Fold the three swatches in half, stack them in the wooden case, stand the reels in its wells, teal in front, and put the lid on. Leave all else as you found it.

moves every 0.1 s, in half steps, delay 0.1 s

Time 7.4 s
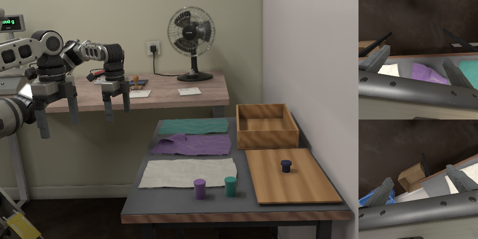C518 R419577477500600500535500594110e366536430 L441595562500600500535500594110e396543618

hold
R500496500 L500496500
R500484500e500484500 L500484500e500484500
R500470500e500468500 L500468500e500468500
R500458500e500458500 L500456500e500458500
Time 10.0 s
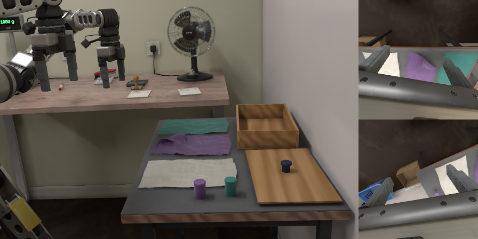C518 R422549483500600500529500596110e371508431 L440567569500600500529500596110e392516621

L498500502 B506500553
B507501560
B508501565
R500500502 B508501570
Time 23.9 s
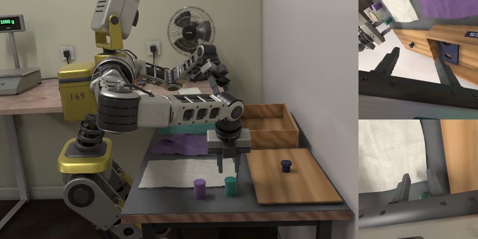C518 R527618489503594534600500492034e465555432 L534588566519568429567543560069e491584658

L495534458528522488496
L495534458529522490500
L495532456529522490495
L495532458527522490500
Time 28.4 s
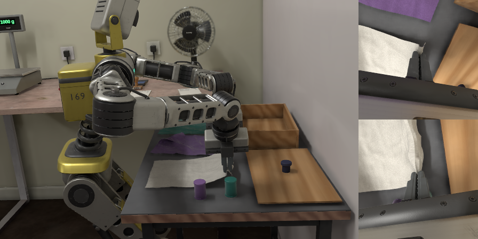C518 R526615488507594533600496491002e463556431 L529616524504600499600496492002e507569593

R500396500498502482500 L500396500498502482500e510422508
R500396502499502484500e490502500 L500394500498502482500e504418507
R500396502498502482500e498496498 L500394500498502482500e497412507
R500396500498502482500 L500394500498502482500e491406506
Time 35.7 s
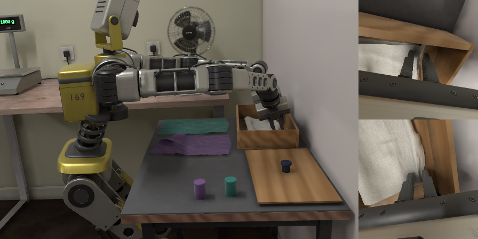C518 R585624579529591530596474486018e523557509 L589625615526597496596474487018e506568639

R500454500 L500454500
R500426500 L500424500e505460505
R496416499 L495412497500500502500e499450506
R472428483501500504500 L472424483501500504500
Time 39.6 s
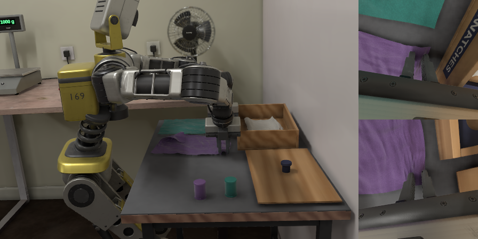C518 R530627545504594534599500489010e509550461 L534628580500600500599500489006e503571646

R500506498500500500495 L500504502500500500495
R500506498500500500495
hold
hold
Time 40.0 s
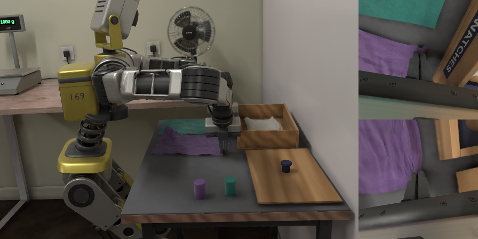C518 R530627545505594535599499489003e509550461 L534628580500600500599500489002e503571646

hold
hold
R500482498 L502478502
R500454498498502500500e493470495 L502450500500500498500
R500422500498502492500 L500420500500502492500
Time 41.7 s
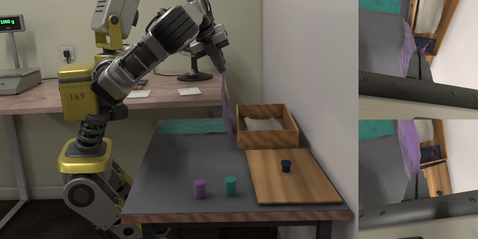C518 R532556548540587529591462487002e496518461 L536556584538592495592462488002e498532651

R552460581499500494500 L554462581499500494500
R558480590499500496500 L560482591
R560490589 L560492591
R565498584 L565498584502500498500
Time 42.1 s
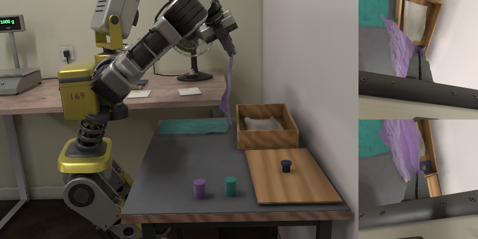C518 R543547566544585528590458488002e503511478 L548548602541591494590459488002e492530659

R574504576501500496500 L574504576501500496500
R589512551500500492500 L589514551500500492500
R599522524500500490500 L597522524499500488500
R597536502500500490500 L595534502499500488500
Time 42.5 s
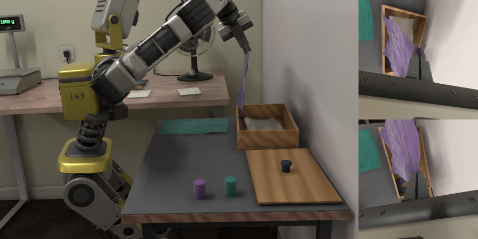C518 R563549581547584527588454488002e511515499 L568550616545589494588454488002e493535659

R584546492500500490500 L584542492498500490500
R565550490e515528505 L565550488
R545554490 L543554491
R511556496500500500500 L507556496502500500500
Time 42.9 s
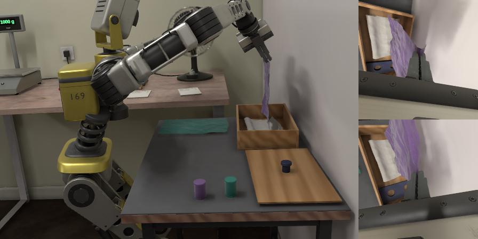C518 R577560579551582527586451488002e515521501 L583561615549587493586451488002e499541654

R478558501501500504500 L476556501501500504500
R452558504502500508500 L452558504500500508500
R438562507503500512500 L438560507501500512500
R434566508501500516500 L434564508503500516500e471520539
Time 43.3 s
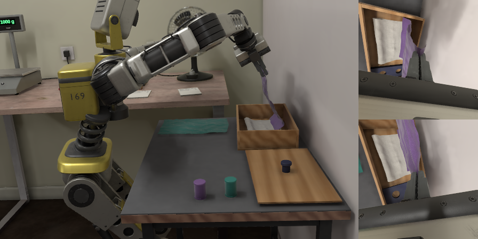C518 R571572580547584528588454488002e516524499 L576572616545589493588454488002e496546659

R433570510501500516500 L433570510504500518500
R435572510502500518500 L433572510502500518500
R439570509502500518500 L437570509502500518500
R448558507503500514500 L448558507501500514500
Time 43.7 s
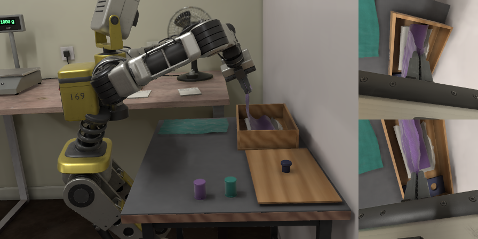C518 R556587582536589529593466487002e517527497 L561588618534594495593466487002e490551667

R460544504502500510500 L460544504500500510500
R478524501 L478524503501500506500
R492508502498500502500
R500500500 L500500500500500502500
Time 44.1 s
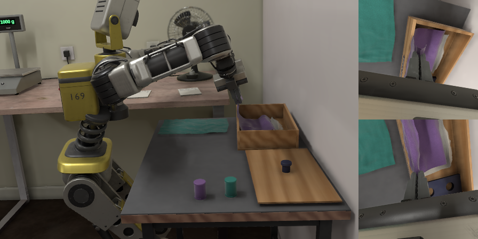C518 R549595583531590530595472487002e519531497 L554596619528596496595472487002e487555670

hold
hold
hold
R516478499501500496500e496488499 L518478498499500496500
R536456494500500492500e491478498 L536454494500500490500
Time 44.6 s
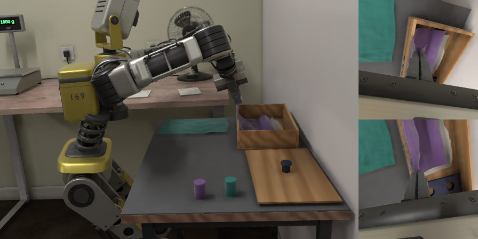C518 R549595583530590530595472487002e519531497 L554596619527596496595473487002e487555670

R553436491497500488500 L551434491499500486500
R563422491497500484500 L563422491499500484500
R570416491498500482500 L572416491498500482500
R572416491498500482500 L574416490498500482500e527464462
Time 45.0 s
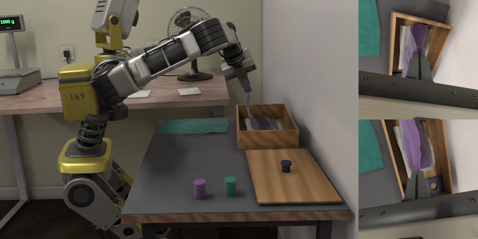C518 R560582582538588529592464487002e517526497 L564582617536593495592464487002e492550665

R571420489497500484500 L572420491497500484500e526460458
R569422489497500486500 L570424491497500486500
R566434492499500488500 L567434490499500488500
R563446491500500492500 L563444491500500490500
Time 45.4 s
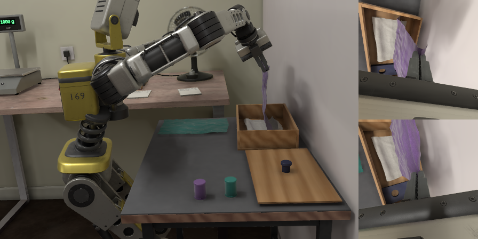C518 R577562579549583527587452488002e515522502 L582563615547588493587453488002e500540652

R558468492499500494500 L558466494500498492500
R548488494 L548486494
R528498496499500496500 L528498498499500496500
L510498500
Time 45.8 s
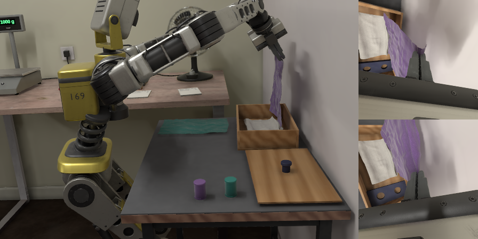C518 R588556578552581527586449489002e516524506 L593556613550586493586449488002e504537642

R500498500
L500500500
hold
hold
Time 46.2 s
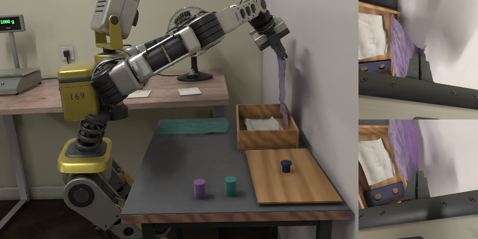C518 R589556577553580527585448489002e516524506 L594556613551586493585448488002e504537642

hold
L498502500
hold
hold
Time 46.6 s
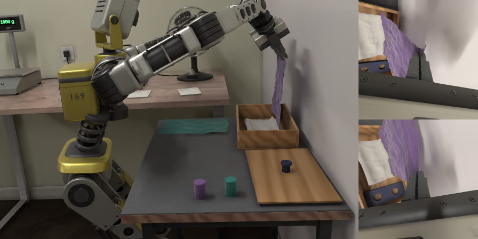C518 R589556577553580527585448489002e516524506 L594557613551586493585448488002e504537642

hold
hold
hold
hold
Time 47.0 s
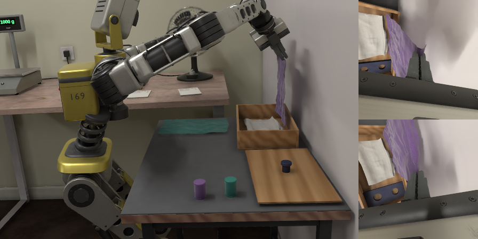C518 R589556577553580527585448489002e516524506 L594557613551586493585448488002e504537642

hold
hold
hold
hold
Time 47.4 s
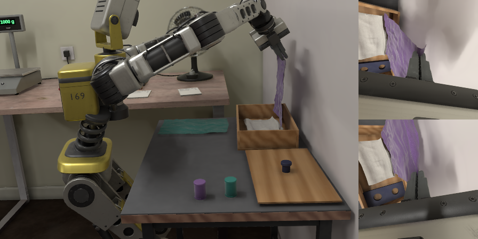C518 R589556577553580527585448489002e516524506 L594557613551586493585448488002e504537642

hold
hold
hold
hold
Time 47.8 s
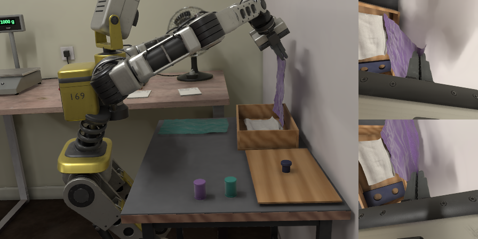C518 R589556577553580527585448489002e516524506 L594557613551586493585448488002e504537642

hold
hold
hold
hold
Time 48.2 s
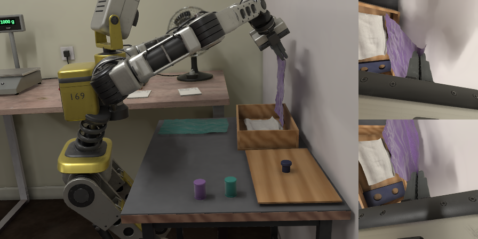C518 R589556577553580527585448489002e516524506 L594557613551586493585448488002e504537642

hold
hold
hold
L502502500
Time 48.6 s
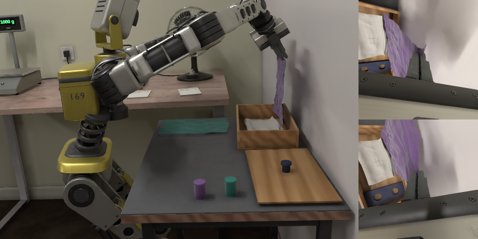C518 R589556577553580527585448489002e516524506 L594557613551586493585448488002e504537642

R506506501 L506510501
R513512501500500498500 L511520502500500498500
R509518502 L509526502
R499516504 L501526504
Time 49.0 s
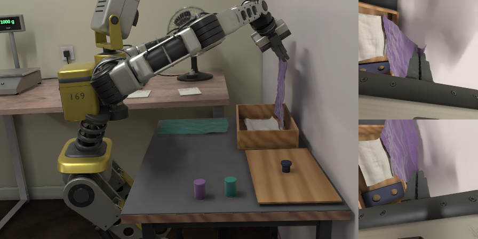C518 R591558578553580527584448489002e517525507 L595560613552585493584448488002e504538642

R480512504 L480518504
R460508506500502502500 L459510507500500502500
R446506507501502506500 L446508507501500506500e474502549
R440510509502500508500 L440510509502500508500
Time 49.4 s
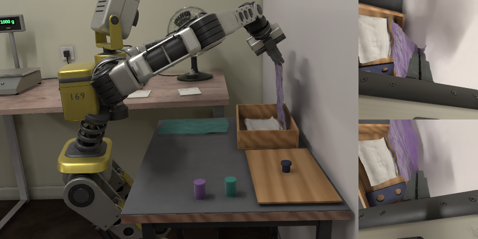C518 R585560579553581527585448488002e516524505 L589563615551586493585448488002e502542648

R436518507502500510500 L437518509500500510500
R433528510500500510500 L435530510501500512500
R435542510501500512500e497496486 L435544510501500512500
R439556509501500514500e499502488 L437554509503500514500
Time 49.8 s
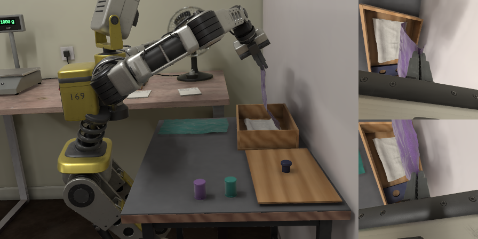C518 R569567581546584528589456487002e515522500 L574570617544590494589456488002e495545661

R442564508503500514500 L442564508503500514500
R446568505503500514500 L446568507501500514500
R448570507501498516500 L446570507501500516500
R448570507501498514500 L448568507501500516500
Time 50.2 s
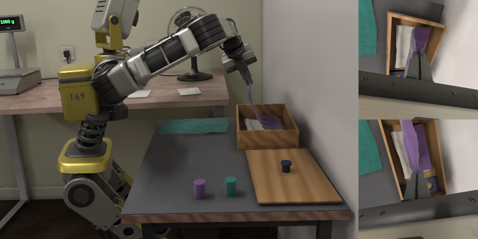C518 R558579583538588529592464487002e516524498 L563582618536593495592464487002e491549666

R456560505501500512500 L458558505501500512500
R468544505502500510500 L468542505502500508500
R482524504501500506500 L484522503
L496508501501500504500
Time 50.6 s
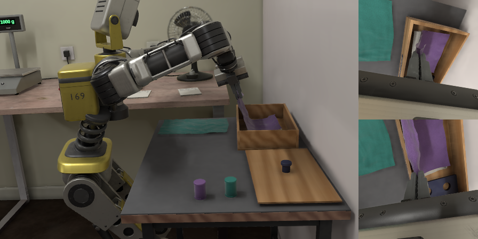C518 R549591584530590530595472487002e518529498 L554594620528596496595472487002e487555670

hold
hold
hold
hold
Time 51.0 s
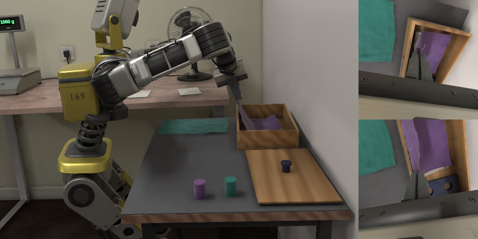C518 R549591584530590530595473487002e518529498 L554594620527596496595473487002e487555670

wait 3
R516518497 L514514499e505498495
R534536497 L532528497
R554550495 L552540495
R566556494 L564550494
